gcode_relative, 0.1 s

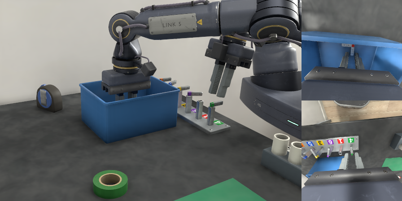R 400 10 950, 25 4 -97, -16 99 0, 19. L 613 -67 878, 0 0 -100, 99 16 0, 19. Camera 884 676 1222, -39 -85 -35, -92 40 4

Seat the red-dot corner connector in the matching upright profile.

T2 G91 G1 X0.1 Y0.0 Z-2.0
